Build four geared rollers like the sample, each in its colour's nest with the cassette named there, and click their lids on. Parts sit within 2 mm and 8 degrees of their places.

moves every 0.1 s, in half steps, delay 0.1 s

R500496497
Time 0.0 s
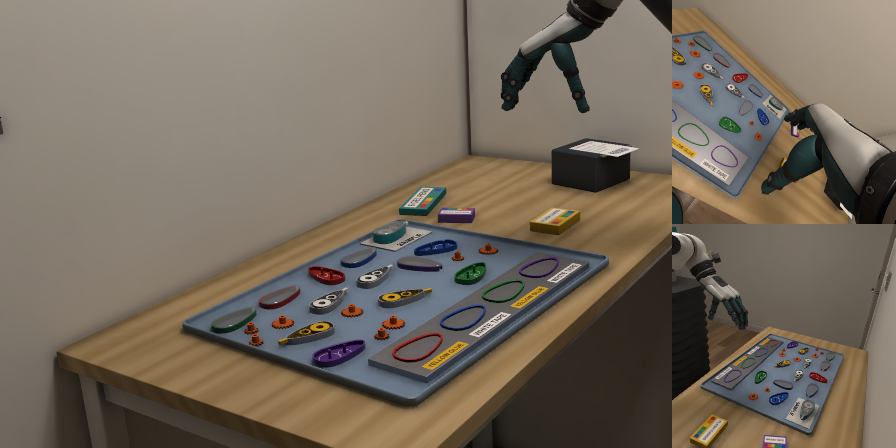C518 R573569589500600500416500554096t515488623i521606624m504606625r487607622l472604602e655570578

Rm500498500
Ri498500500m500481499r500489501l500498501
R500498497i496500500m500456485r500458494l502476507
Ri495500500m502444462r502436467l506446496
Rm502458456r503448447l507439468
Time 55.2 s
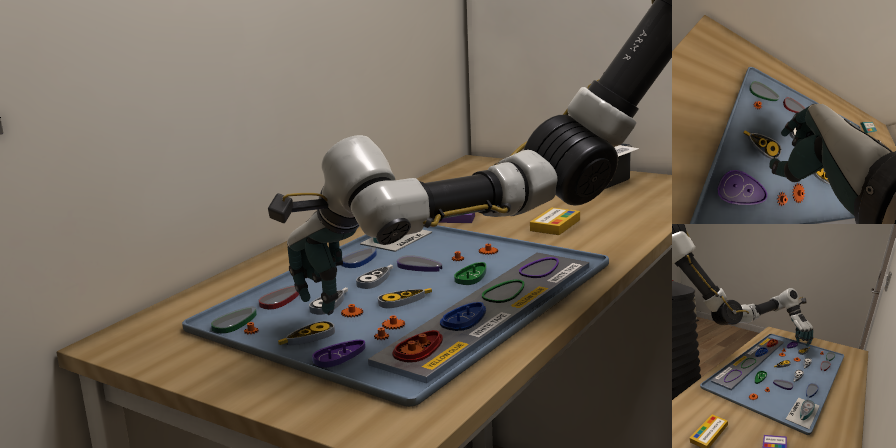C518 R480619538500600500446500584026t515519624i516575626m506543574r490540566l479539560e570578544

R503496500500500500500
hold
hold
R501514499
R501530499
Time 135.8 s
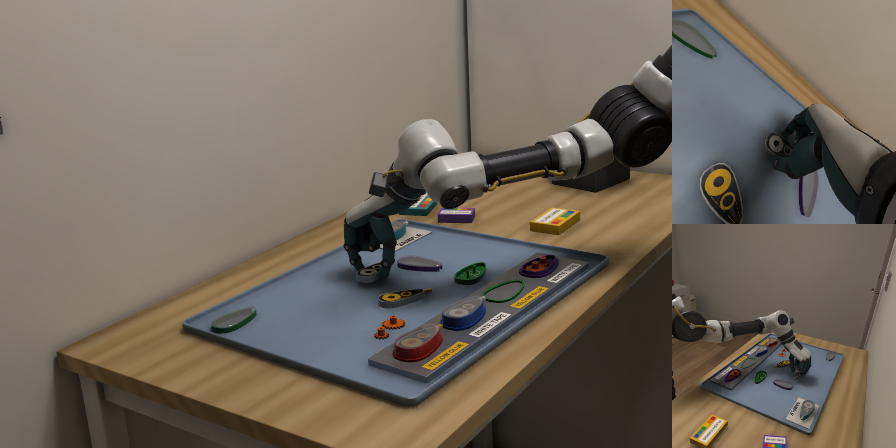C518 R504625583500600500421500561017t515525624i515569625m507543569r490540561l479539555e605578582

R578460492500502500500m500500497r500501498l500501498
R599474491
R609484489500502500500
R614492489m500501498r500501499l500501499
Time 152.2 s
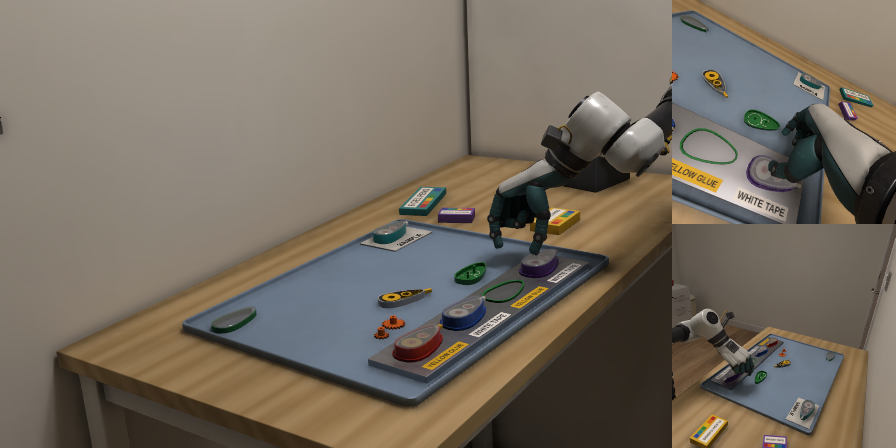C518 R557620583487598483423500564028t516517624i515575625m506544573r490540565l479539559e649570622

R416484482525484483500t499499500i500502500m500500501r500500501l500500501
R419494482524484481500r500500502
R435500484520486486500
R463502492513492493500t500498500
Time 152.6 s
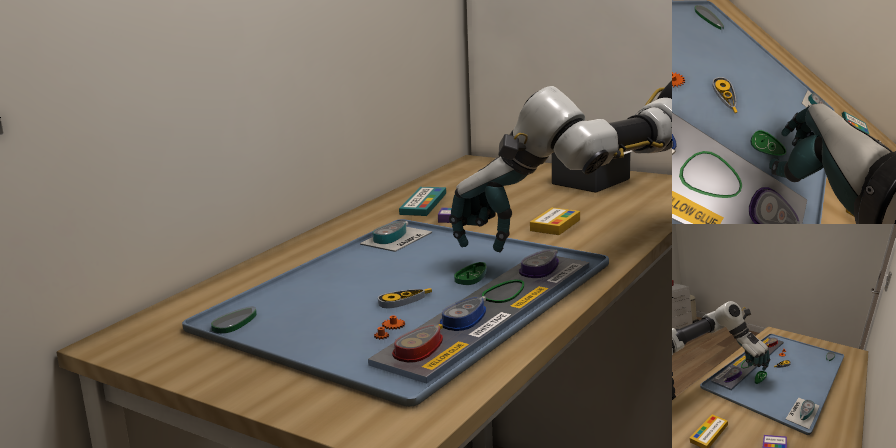C518 R542619580500600498417501556029t515517624i515577625m506544574r490540566l479539560e635581605

R487500496
hold
hold
hold
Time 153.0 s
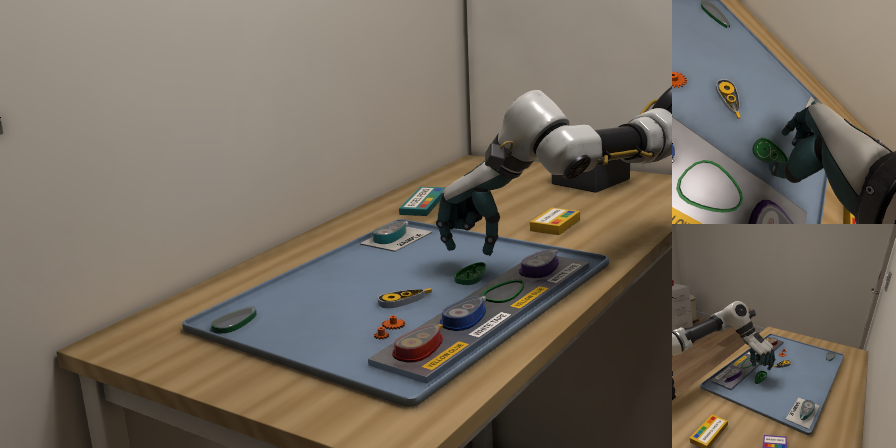C518 R541620580500600500416500555030t515516624i515577625m506544574r490540566l479539560e633582603

hold
R499514499500498500500
R499530499
R501540499
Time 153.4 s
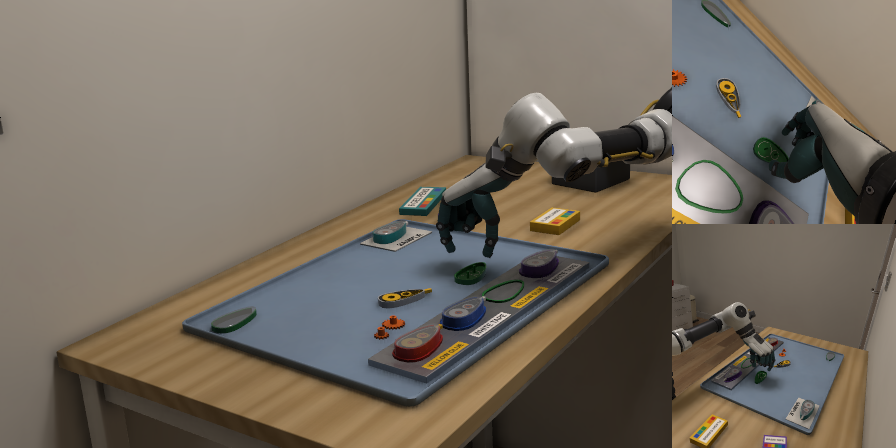C518 R541623580500600500416500554030t515516624i515577625m506544574r490540566l479539560e634583602

R501536499
R501530499
R501520499t500505500i500495500
R500510497
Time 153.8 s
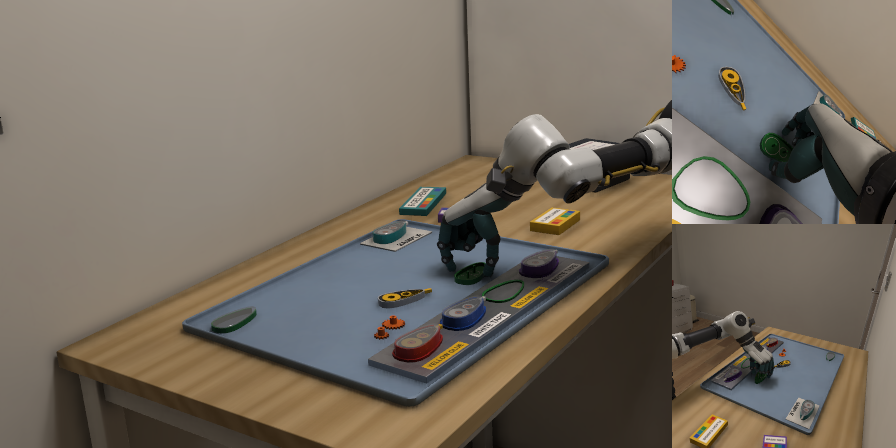C518 R541629580500600500416500554028t515517624i515576625m506544574r490540566l479539560e636584599

Rt500505500i500495500
Rt500504500i500495500
Rt500504500i500494500
Rt500504500
Rt500502499i501495499
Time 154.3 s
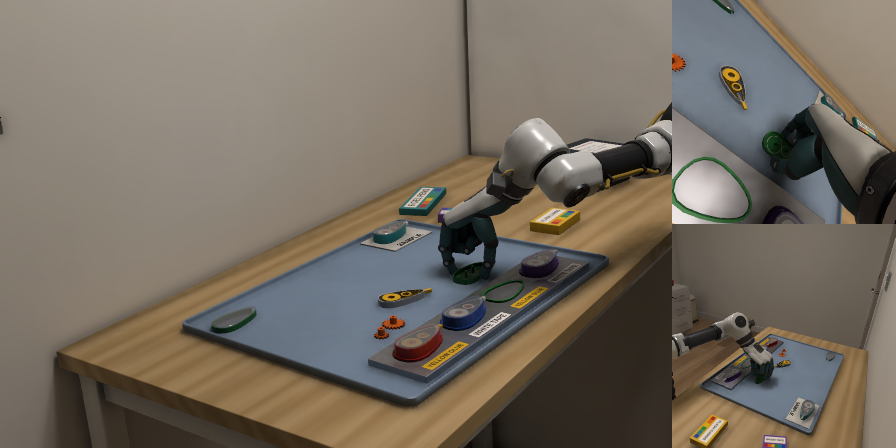C518 R540630580500600500416500554022t515522625i514574626m506544574r490540566l479539560e636585599

Rt500506499i501491498m500500497r500500498l500500498
R503492497r500500497l501500497
R503478497t500507499m500500497
R503460491t501508499m500500497r500500497l501500497
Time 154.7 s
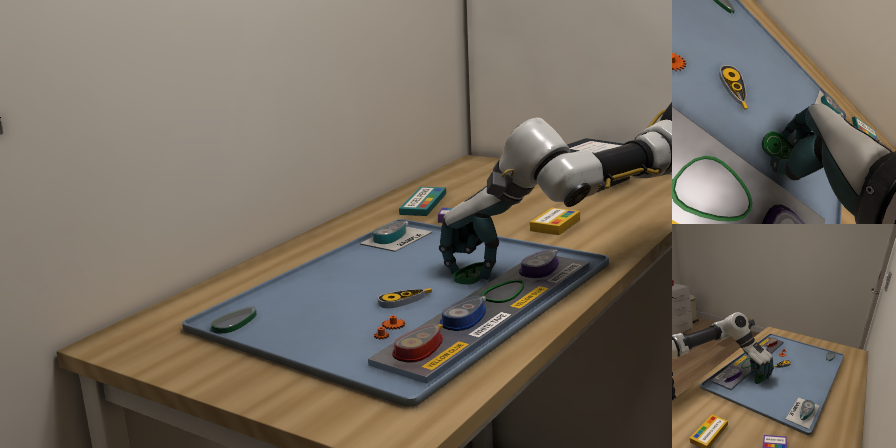C518 R541628580500600500416500554021t515522624i515572625m506544571r490540563l479539557e636584599

R508448477500502500500m500500497r500500497
R515448456500506500500m500500497l500500498
R523460433500510500500m500500497r500500497l500500498
R528476421500512500500
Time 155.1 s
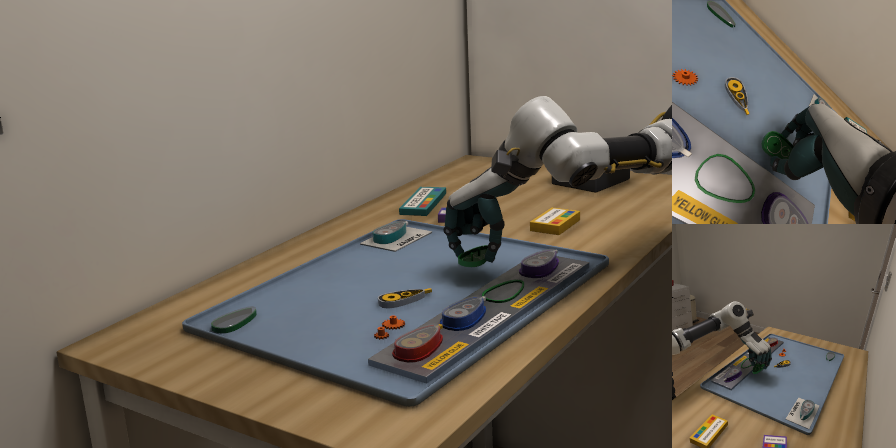C518 R543619572500600500418500557021t515522624i515572625m506544567r491540560l479539555e636587592

R530490415501512499500m500500497r499501498l500501498
R526504425501510499500
R519516443500506500500
R512524467500504500500m500501499r500502499l500501499
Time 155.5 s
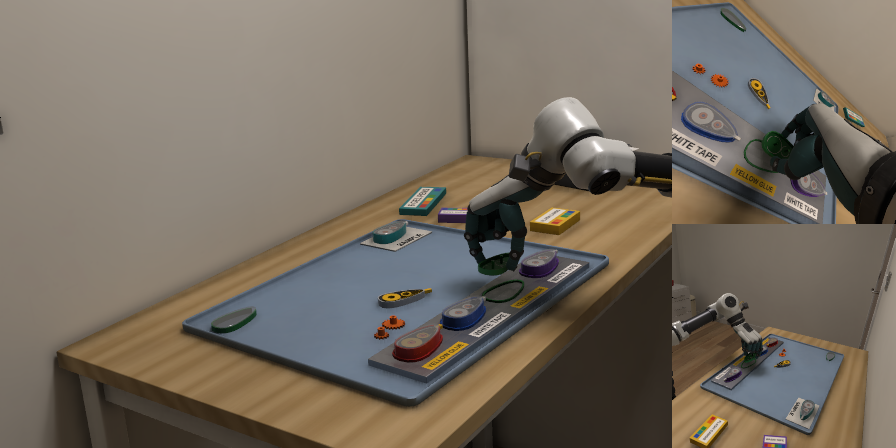C518 R549620557500600500422500563021t515522624i515572625m506544565r490540558l479540553e640592570

R506530486
R501524496
hold
R501500499
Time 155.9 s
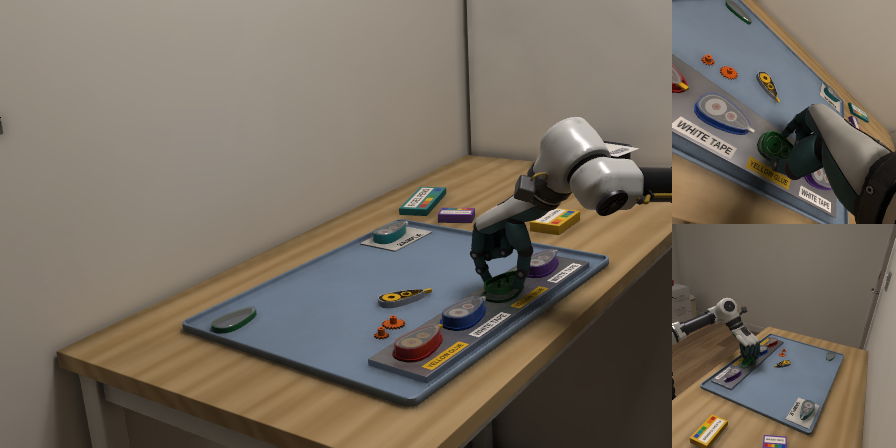C518 R549625556500600500423500563021t515522624i515572625m506545564r490542557l478541552e642593568

hold
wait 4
R501496501
hold
hold
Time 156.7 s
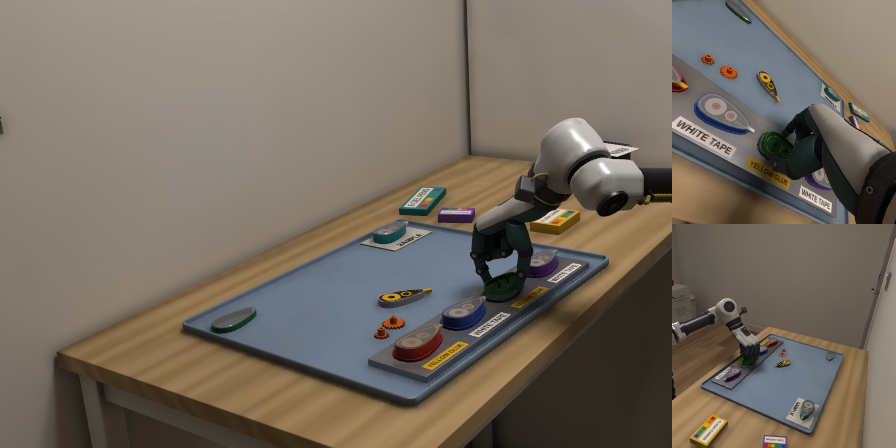C518 R549625556500600500423500563021t515522624i515572625m506545564r490542557l478541552e642593568

R501498499
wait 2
R501500499
R501502499
R501504499
R501504499
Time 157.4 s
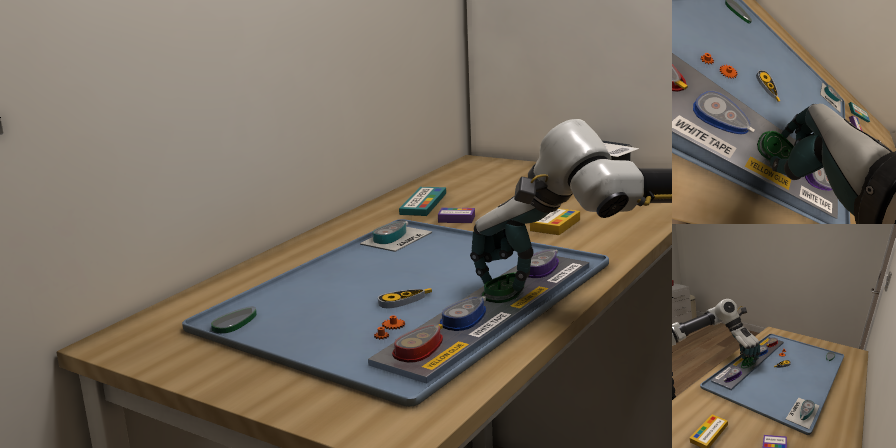C518 R549625556500600500423500563021t515522624i515572625m506545564r490542557l478541552e642593568

R501504499
R501502499
hold
hold
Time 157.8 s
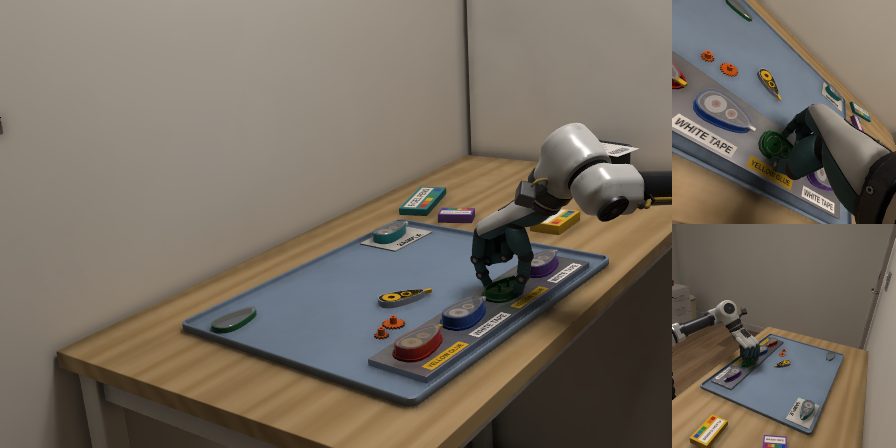C518 R549626556500600500423500563022t515522624i515572625m506545564r490542557l478541552e643593568

Rt500506499i501495499
Rt500502500i500498500
Rt500499500i500501500
Rt500497500i500503500
Rt500495500i500505500
Rt500492500i500507500m500499505r500499504l500499503
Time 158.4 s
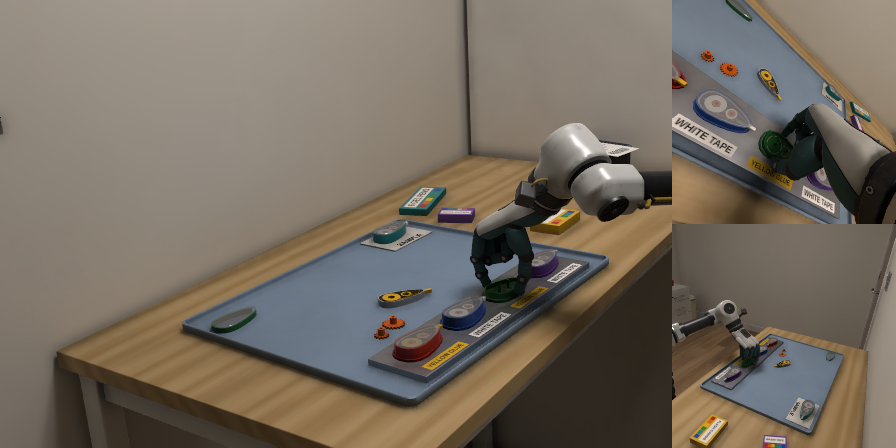C518 R549626556500600500423500563026t515519625i515575625m506545564r490542557l478541552e643593568

Rt500494500i500505500m500500506
Rt500497500m500500506
Rm500500505r500500502l500500502
Rm500499504r500500502
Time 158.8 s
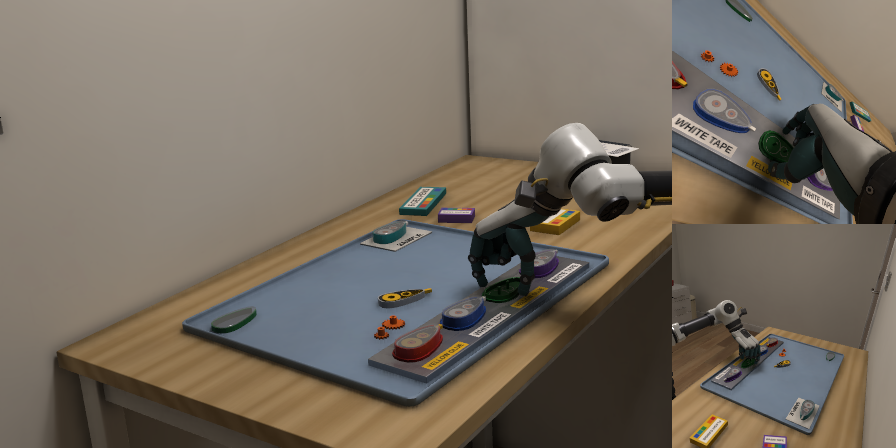C518 R549626556500600500423500563034t515514625i515580625m506544571r490541561l478540555e643593568

R501494499m500499503l500500502
R501480499r500500502
R497466497r500500502l500500502
R487462493r500500502
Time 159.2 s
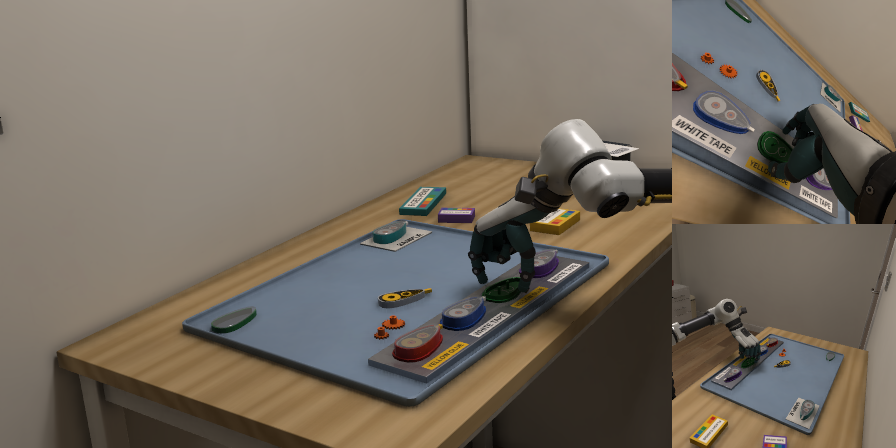C518 R549623556500600500423500563033t515514625i515580625m506543574r490541564l478540557e642593568

R470468488t500506500i500494500r500499502l501499502
R450476479t500512500i500488500
R432482472t500512500i500488500
R421488470500502500500t500511500i501488500
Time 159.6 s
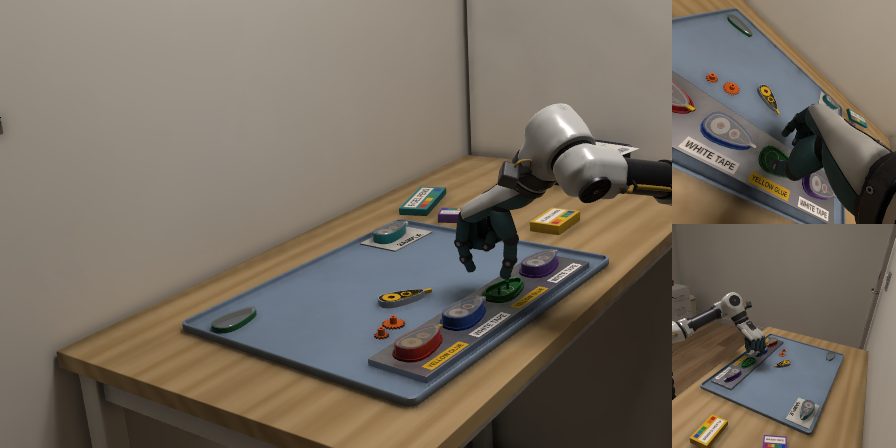C518 R540618553500600500423500563019t515523625i515570625m507543574r490540566l479539559e632591564

R415492467t500502499i500497499
R413496468t500506498i501493498m500500498r500500498l500500498
R413498468t500501500i500499500m500500501r499500500l501500500
R421500470500502503500t500505500i500495500m500500499r500500499l500500499
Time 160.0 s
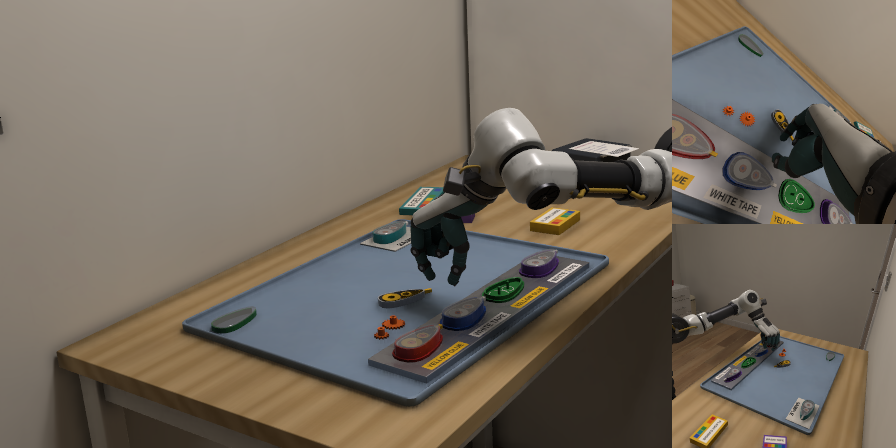C518 R522618546501600500423501564009t515529624i516563624m507543573r490540565l479539558e616585556

R428500471t501505499i501495499m500500497r500500497l500501498
R442502476500502500500t500502500i500499500m500500501r500500501l500500501
R460502483t500501500i500499500m500500501r500500501l500500501
R482502493t499497501i499505501m500500503r500500503l500499502
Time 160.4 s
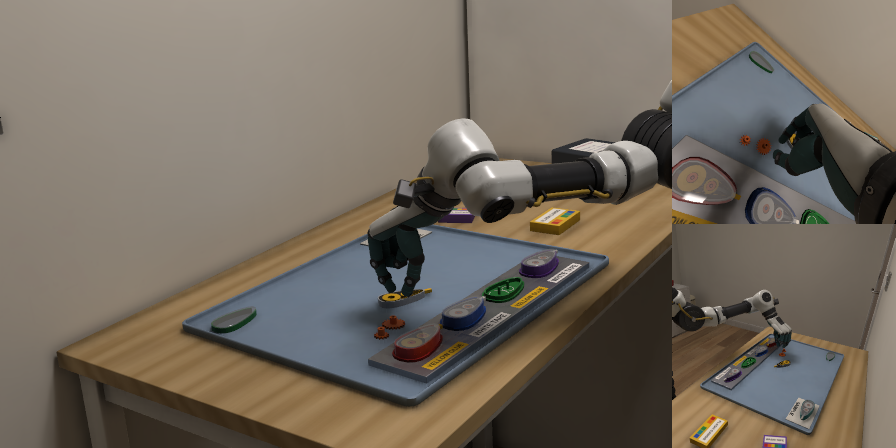C518 R509619542501600500424501565005t515532624i516561625m507543573r490540565l479539559e605578549

Rt500502500i500498500m499500500r500501500
R503496500500500503500t500499500i500502500m500500501r500500501
Rt500504499i500497499m500500499r500500499l501500499
Rt500499501i500501501m500500501r500500501l501500500
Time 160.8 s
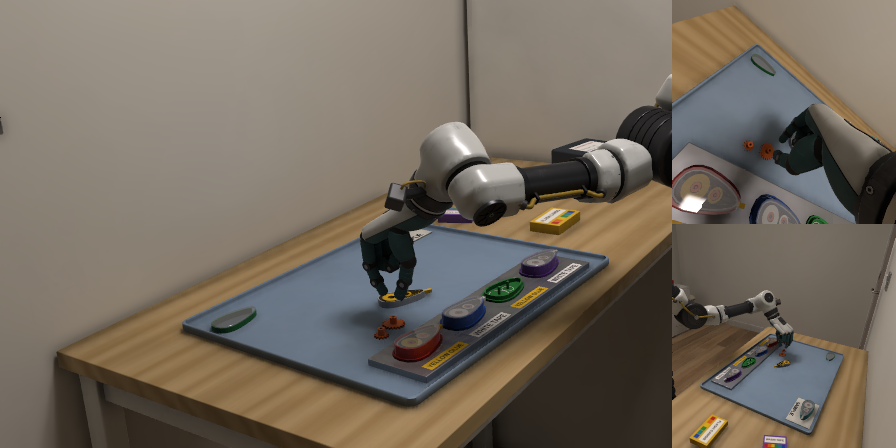C518 R508620542500600500424500565005t515532624i516561624m506543574r490540566l478539559e604578549

R501504499t500499501
R501518499
R501530499t500499500
R503534500
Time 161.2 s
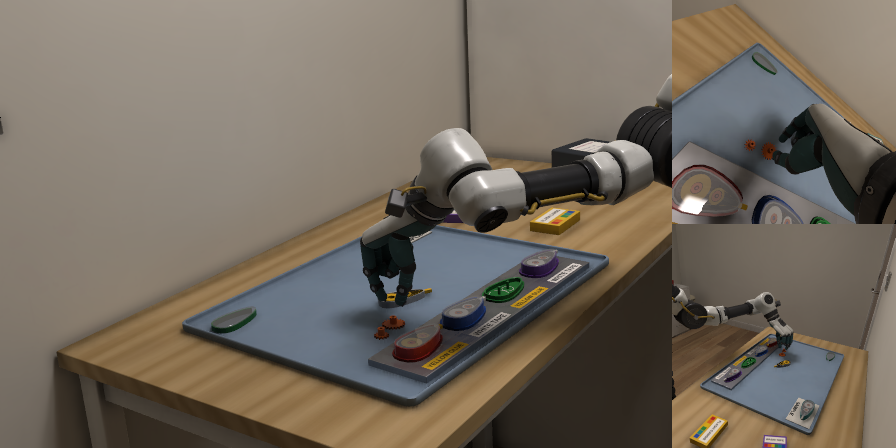C518 R508624541500600500424500565006t515531625i516562626m506543575r490540566l479539559e604578549

R504528499
R504520499
R501512499t500506500i500494500
hold
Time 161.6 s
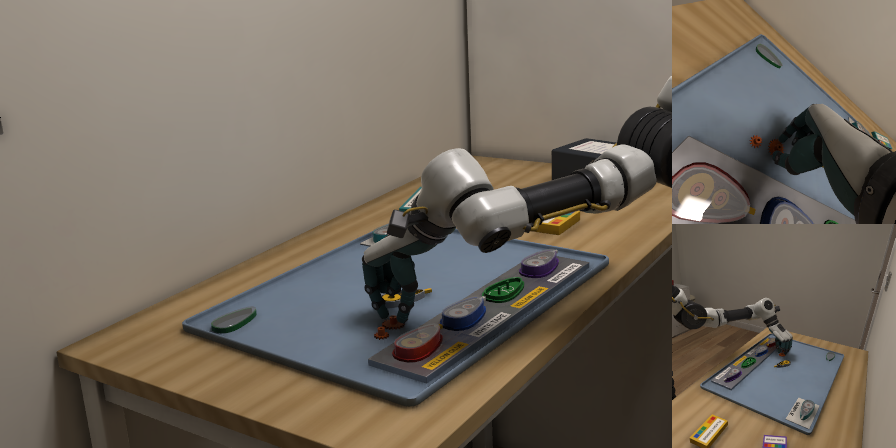C518 R508629541500600500424500565005t515532625i516561626m506543575r490540566l479539559e605578549

hold
Rt500503499i501495498m500500499r500500499
Rt500506498i501493497m500500497r500500497l500501498
Rl500500497
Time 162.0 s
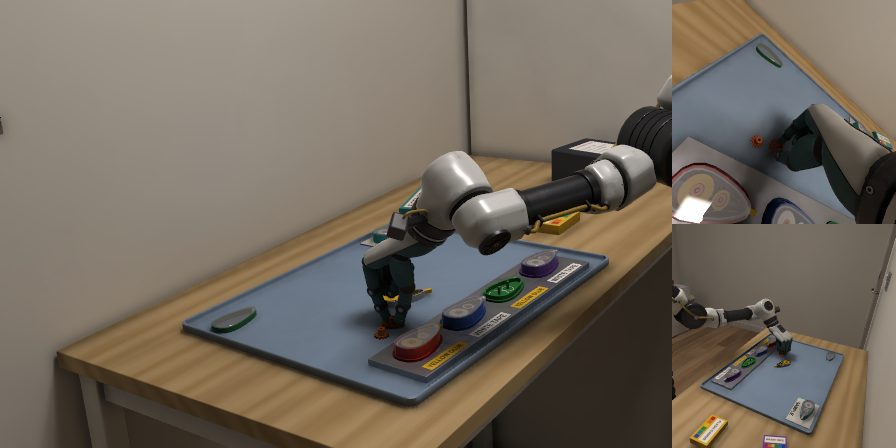C518 R508629541500600500424500565000t515535625i516557625m506543574r490540565l479539559e604578549

Ri501495499m500500497r500500497
Rt501505499m500500497r500500497l500500498
Rm500500497
R506496500r500501498l500501499
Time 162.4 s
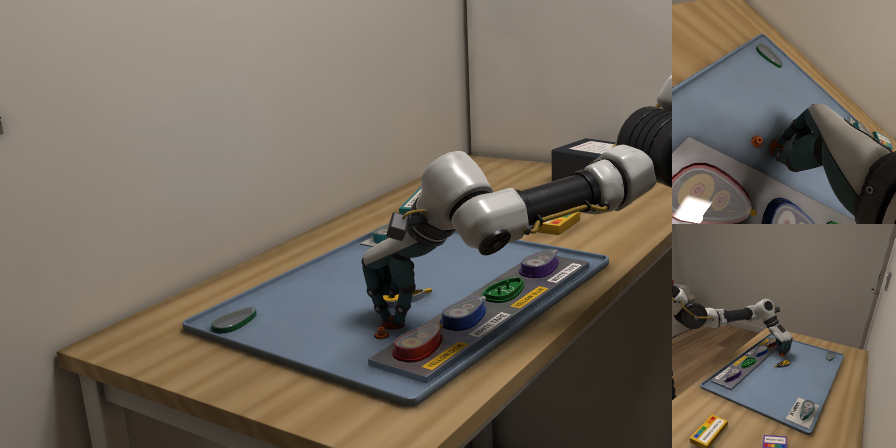C518 R508629541500600500424500565000t515536625i516556626m506543570r490540562l479539556e604578549

hold
hold
hold
R503482500
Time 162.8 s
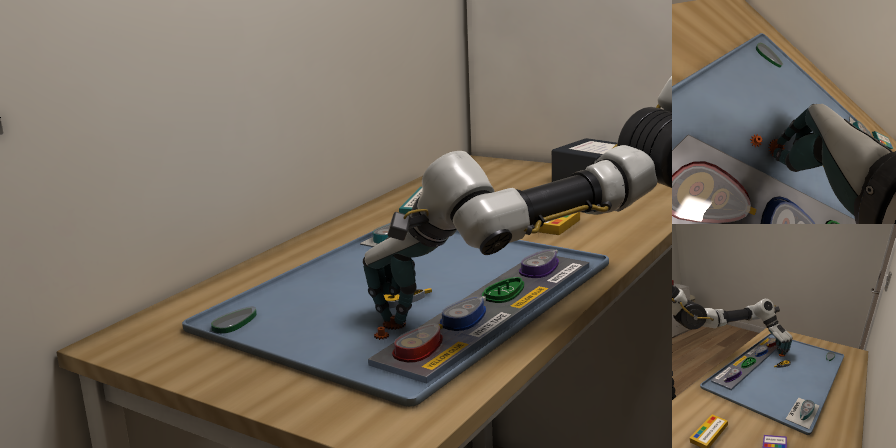C518 R508629541500600500424500565000t515536625i516556626m506543569r490541561l478540555e605578549

R506468500
R518454507500496500500
R538452512500490500500
R565458522500484500500
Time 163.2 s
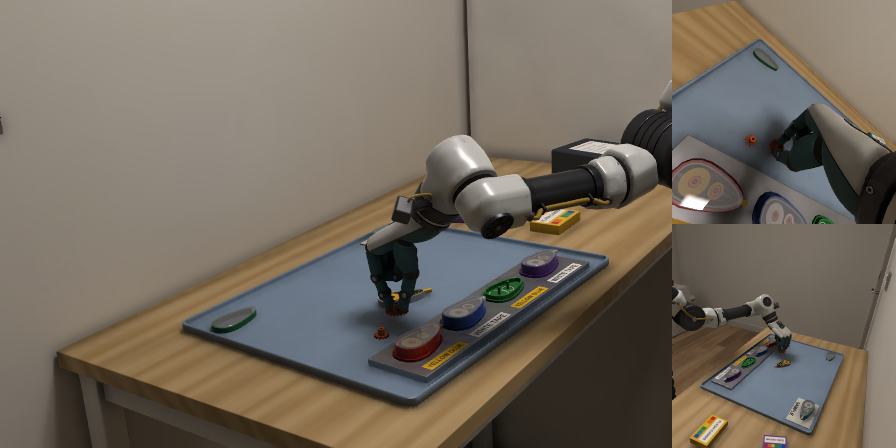C518 R512622543500600500422500563000t515536625i516556626m506543569r490541561l478540555e608581551

R585470528500480500500
R601482534500474500500
R606492534500472500500
R604498534500474500500t501506498m500500499l500500499
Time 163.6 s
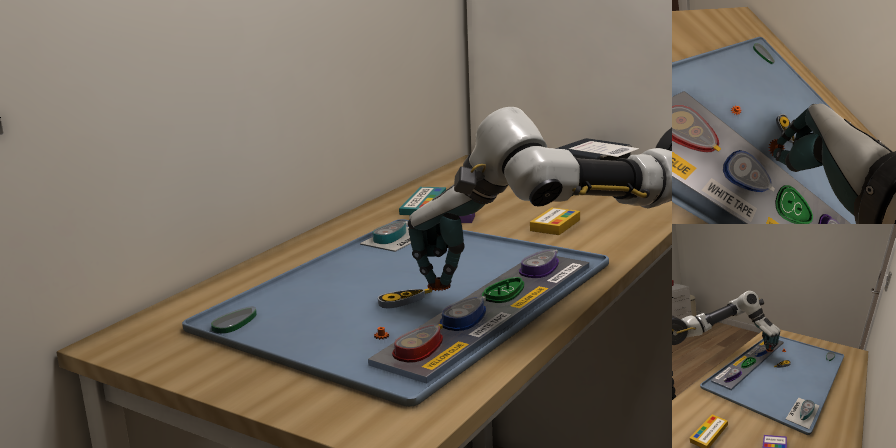C518 R531618549500600500413500549000t515536625i516556626m506543569r490541561l478540555e626590564

R596502530501476499500r500500499
R577506525500482497500i501495498m500501498l500501499
R554510517499486499500r500501499
R527510507
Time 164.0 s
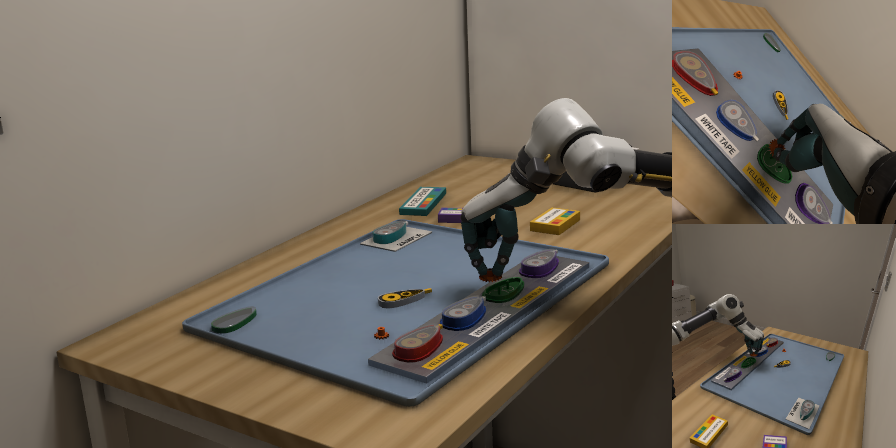C518 R547619554500600500407500536000t515536624i517556625m506544567r490541560l478541554e642592575

R510510501t502504499i500496499
Rm500499501
hold
Rt500504499r500499501l501499501
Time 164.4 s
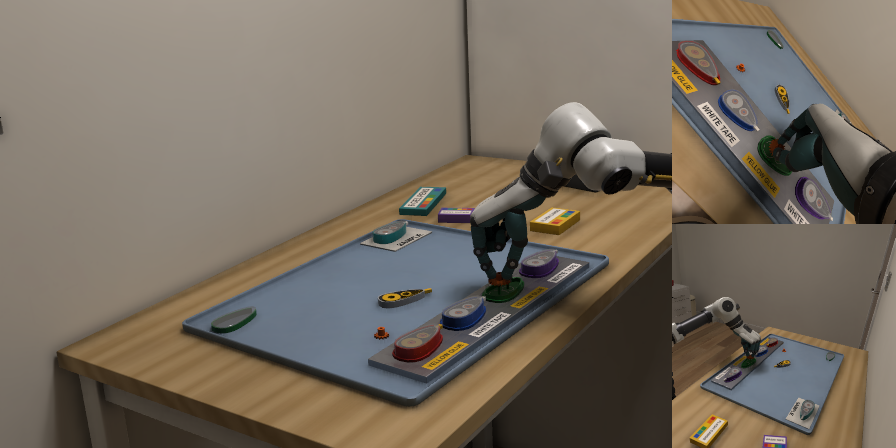C518 R548621555500600500406500535000t516536624i516557626m506544568r490542560l478541554e643592576

hold
hold
hold
hold
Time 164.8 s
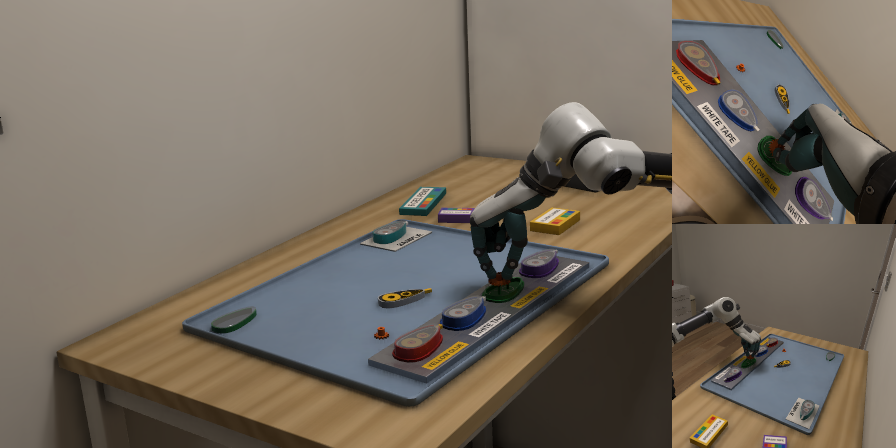C518 R548621555500600500407500535000t516536624i516557626m506543568r490541561l479540555e643592576

R497498497
hold
R500498497
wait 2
R501498499
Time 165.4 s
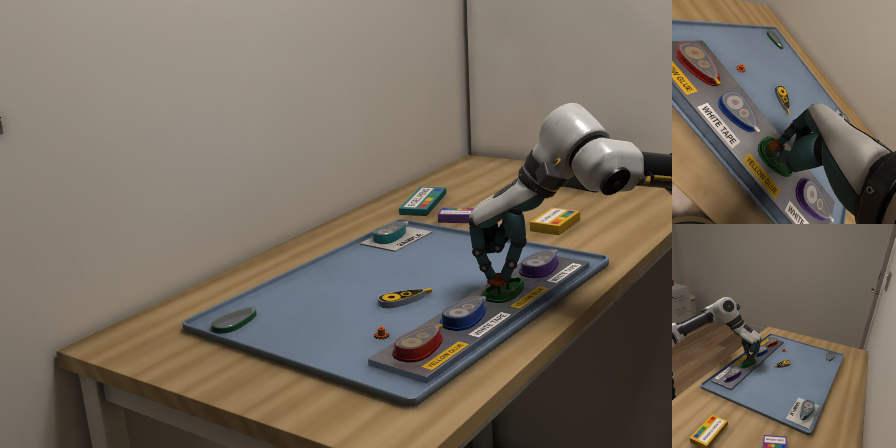C518 R547621555500600500407500535000t516536624i516557626m506543568r490541561l479540555e643592576

R501500499
R503504497
R503506497
R501506499
R501506499
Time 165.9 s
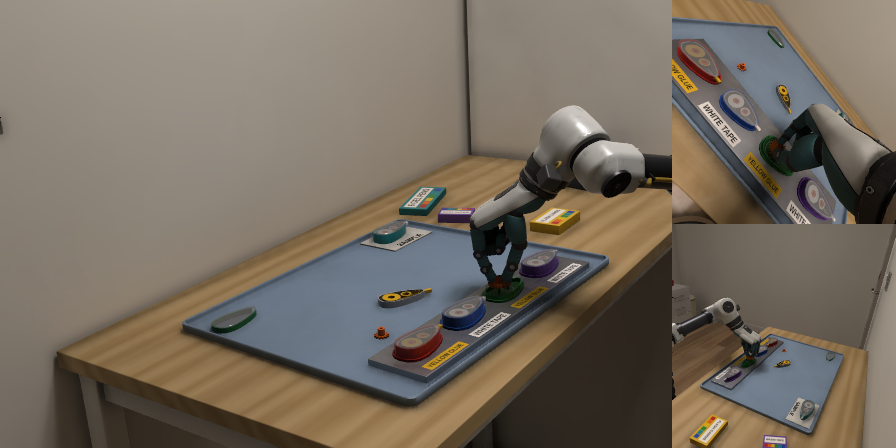C518 R548622555500600500407500536000t516536624i516557626m506543568r490541561l479540555e643592575

R500506497
R501508499
R500506500
hold
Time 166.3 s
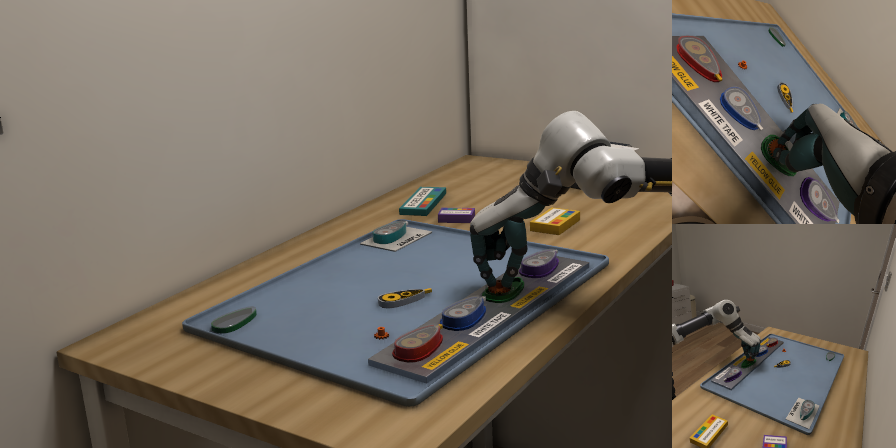C518 R548624555500600500407500536000t516536624i516557626m506543568r490541561l479540555e644592575

hold
hold
Rt500502499i500498499
Rt500499500i500499500
Rt500498500i500502500
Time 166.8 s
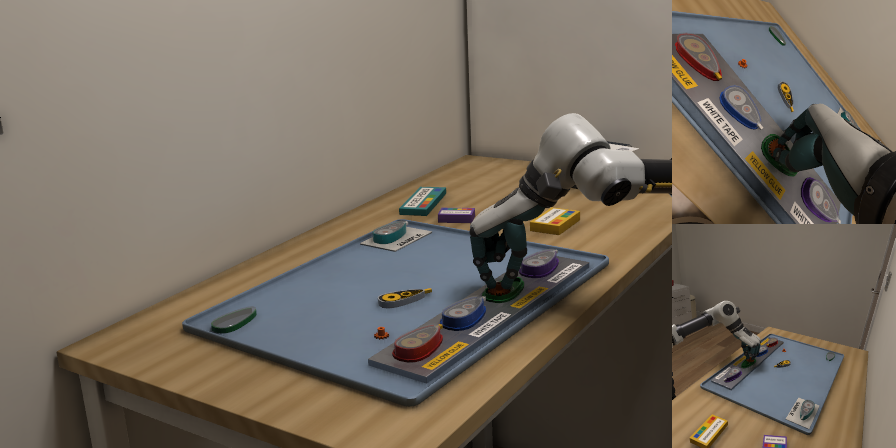C518 R548625555500600500407500535000t515535624i516557626m506544568r490541561l479540555e644592576

Rt500496500i499504500
Rt500493500i499509500m500500502r500500501l500500501
Rt500495500i499508500m500499503r500500502l500500502
Ri500505500m500499503l500499502
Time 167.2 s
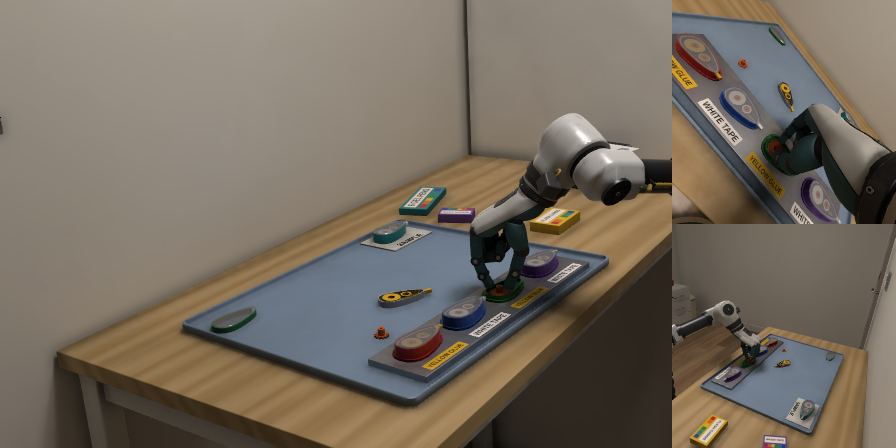C518 R548625555500600500407500535010t515529624i515564626m506543570r490541562l479540556e644592576

Rm500500502r500500502l500499503
Rm500500502r500500502l500500502
Rm500500502l500500502
R501490499m500500502r499500502
R500476497m500501502
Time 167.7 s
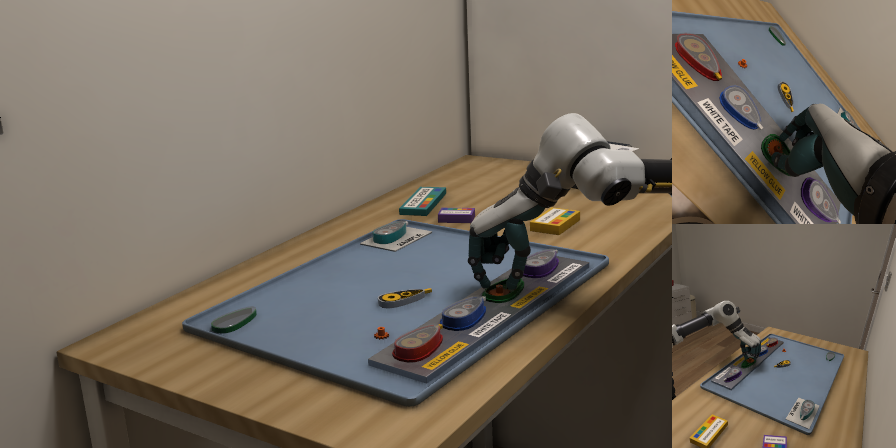C518 R548624555500600500407500535011t515528624i516566626m507543573r490541564l478539559e644592576

R493466493
R479468487r500499501
R459478476t500503499i500497499
R436486465t500507498i500493498m500500497r500500498l501500498
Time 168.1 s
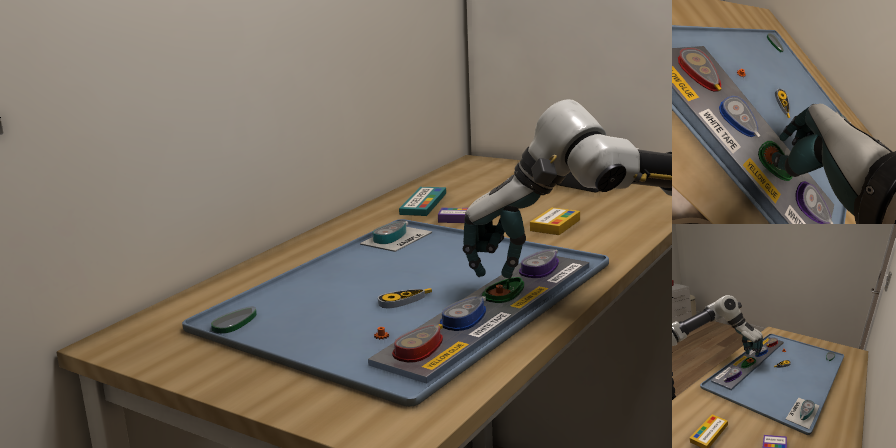C518 R543619552500600500407500535011t515529624i516565625m507544574r490540566l478539559e638592573

R419492457t500502500i500498500m499500500r501500500l501500500
R409492453t500504499i500496499m500500498r500500499l500500499
R408496451t500503499i500497499m500500497r500500497l500500498
R408496451t500497501i500502501m500500501r500500501l500500501
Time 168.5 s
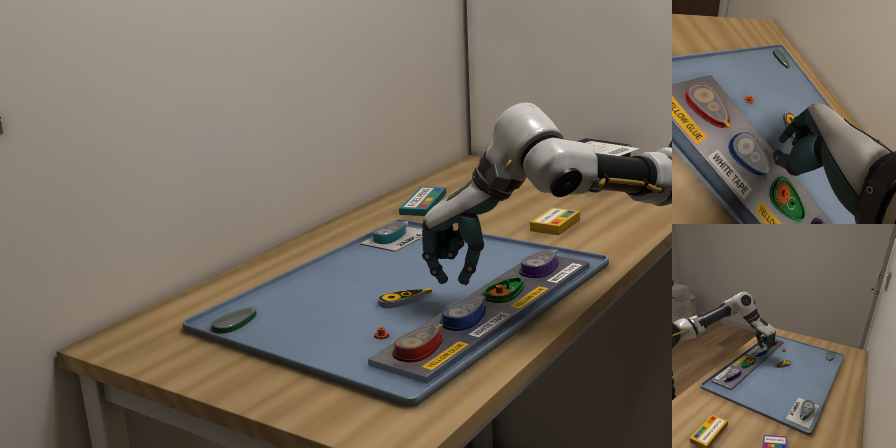C518 R525618544501600500407501536003t515534623i516560624m506544572r490540564l479539558e622588561

R411498454t500500501i500499500m500500502r500500501l500500501
R415500455t500503500i500497500m500500499r500501499l500501499
R429502464t500499500i500501500m500500501r500500501l500500501
R449504472
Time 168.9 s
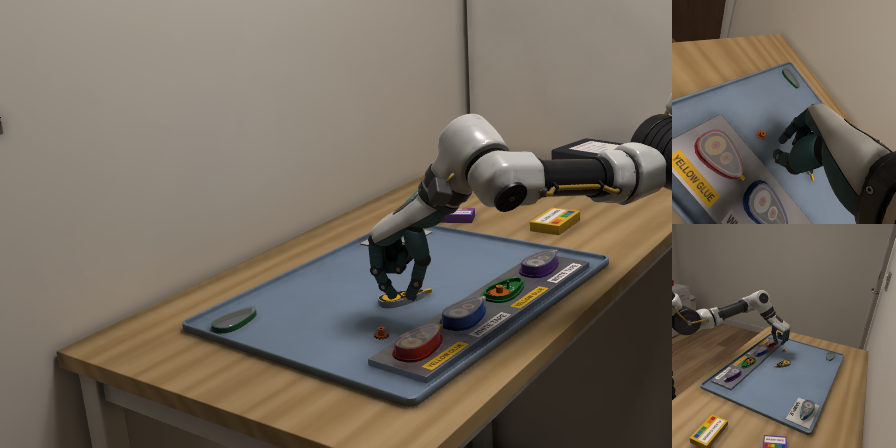C518 R508619535501600500406501535001t515535624i516559624m506544572r490541564l478539558e607580551

R469502483r500500502
R489500492
hold
hold
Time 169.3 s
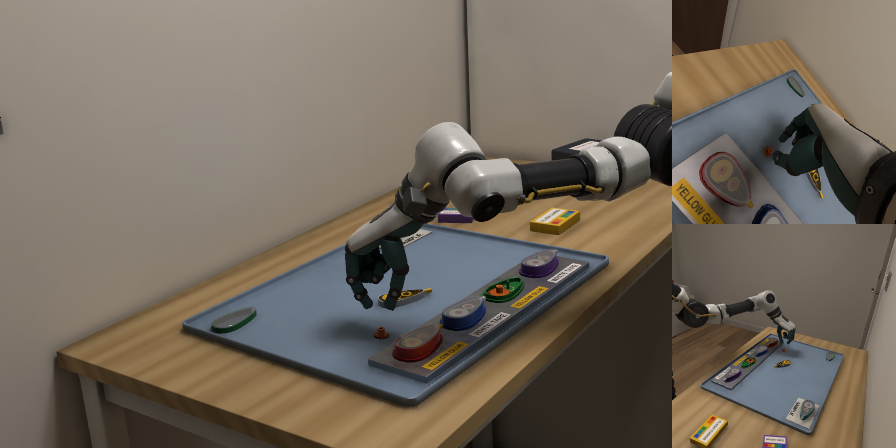C518 R503620533501600500406501535007t515531624i516562625m506543574r490540566l478539560e603577548

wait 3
R503496500
hold
hold
R504512501
R503526503
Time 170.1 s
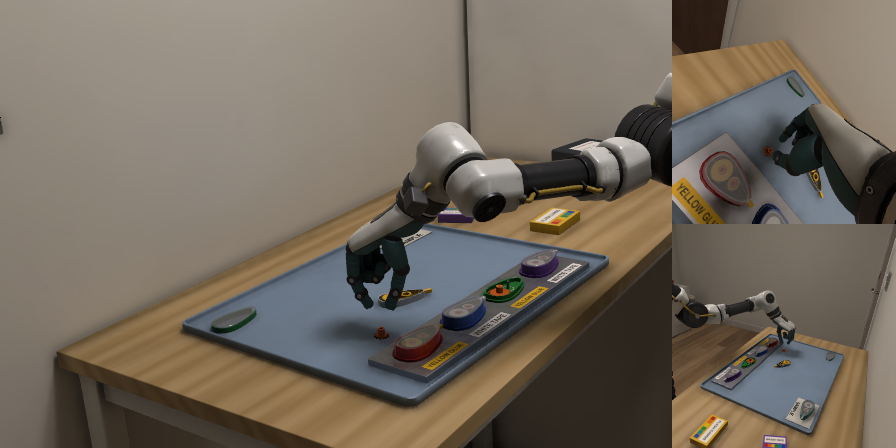C518 R503620533500600500406500535007t515531624i516562625m506543574r490540566l478539560e603577548

R503536500
R501532499
R504526499
R503516500t500504500i500497500
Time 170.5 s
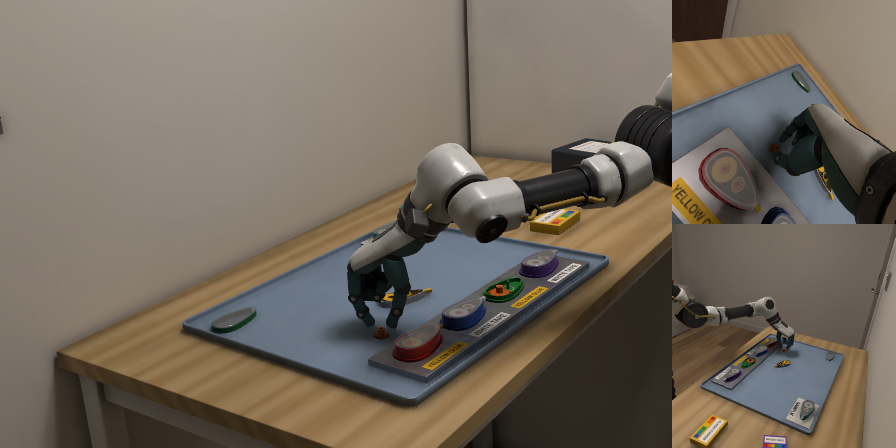C518 R503628533500600500407501535007t515531624i516562625m506543574r490540566l478539560e604577548

R503506500
Ri500497500
R501496499t500503500i500497500
Rt500503500i500497500
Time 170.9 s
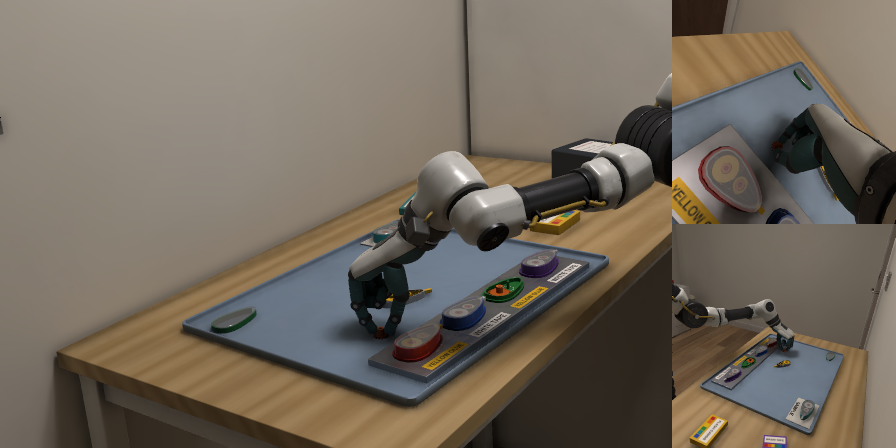C518 R503629533500600500406500535001t515535624i516559625m506543574r490540566l478539560e604577548

Rt499500500i500499500
R503496500t500504499i500496499m500500498r500500498l501501498
Ri501496498m500500497r500500497
R503490500i501496499m500500497l501500497
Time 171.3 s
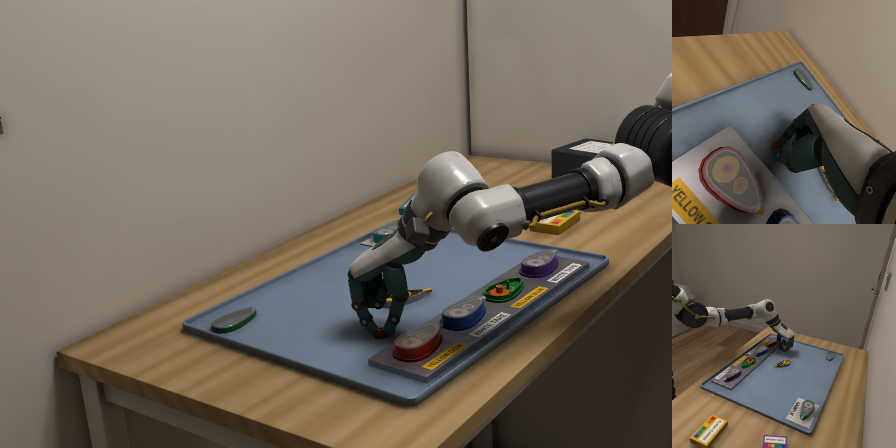C518 R503629533500600500406500535000t515536624i516558625m506544572r490540564l479540558e604577548

R503474500t501504499m500500497r500500497l500500498
R511460506m500500497r500500497l500500498
R527454512i500496499m500500497l500501498
R551456525500504500500t500505499r500501498
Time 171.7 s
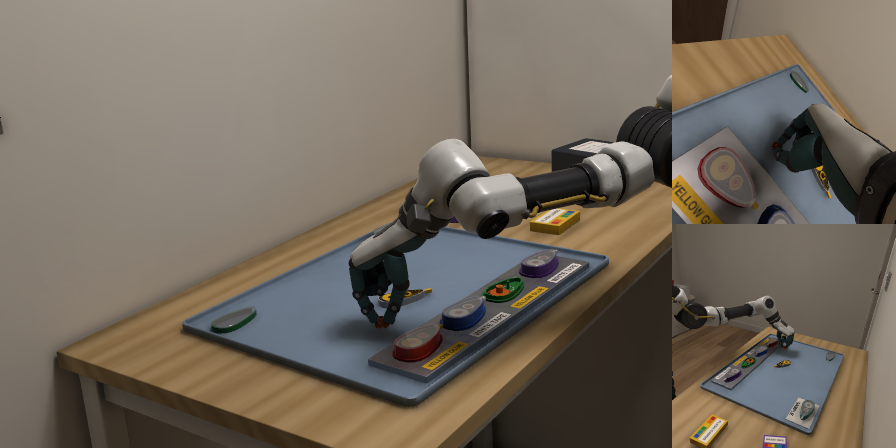C518 R506623534500600500407500536000t515536624i516558625m506544569r490540561l479540555e606579550

R572462538500506500500i500495499m500500498l500501498
R590476549500508500500
R601486554501508499500i501494498r499501499
R607494557501508499500t500505498
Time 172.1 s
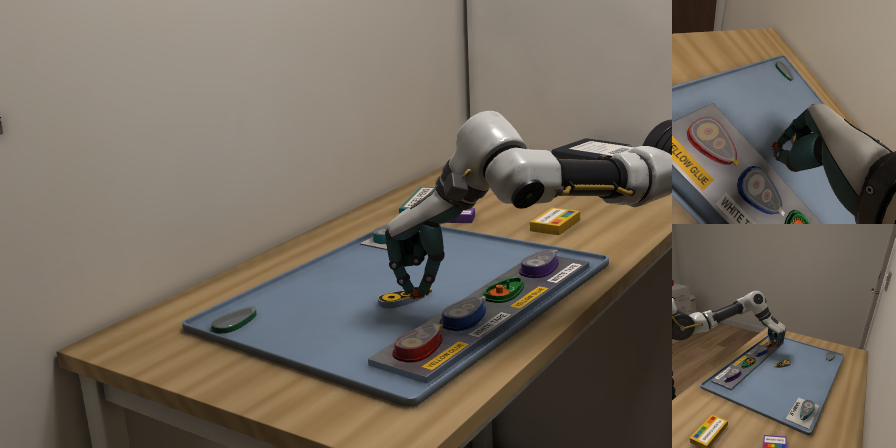C518 R522618543500600500408500540000t515536624i516557626m507544567r490541560l479541554e619587559

R607498557501510499500
R604502554500510500500
R598502551500508500500
R582506545501506499500
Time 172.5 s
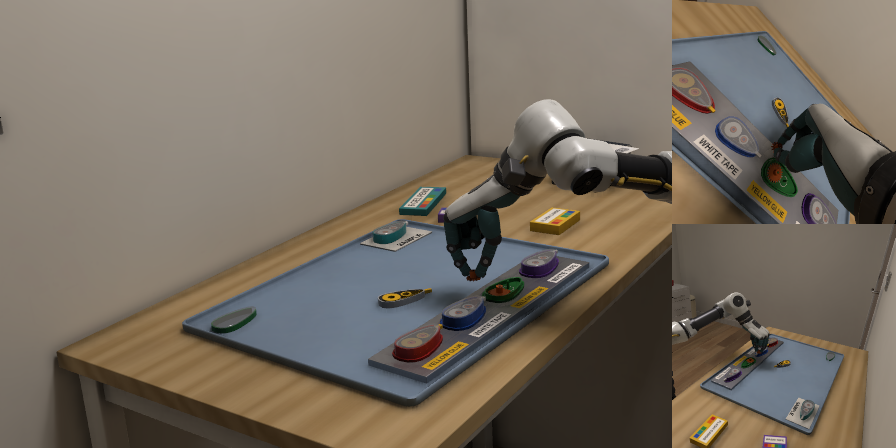C518 R543618554499600500411500546000t515536624i516557625m507544567r490542559l478541554e637592572

R563510533501506499500
R538512518
R517510506t500504499i500497499
R506508500l501500501
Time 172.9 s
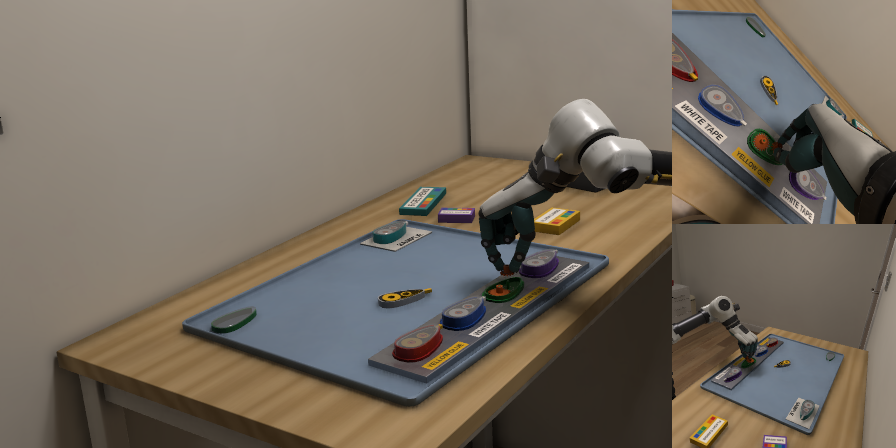C518 R552621559500600500412500548000t515536624i516557625m507544567r490542559l478541554e646592577

Rm500500501r500500501
hold
hold
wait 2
R499498499
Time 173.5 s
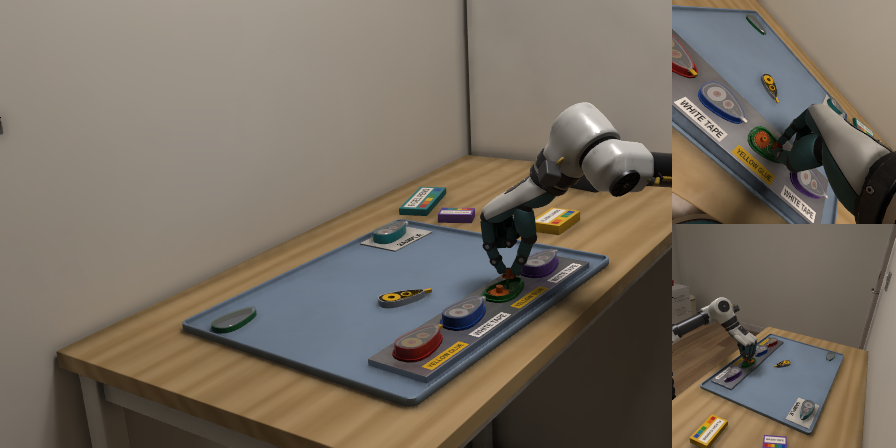C518 R552621559500600500412500548000t515536624i516557625m507544568r490542560l479541554e646592577

R497498497
hold
hold
hold
R501498499500496500500
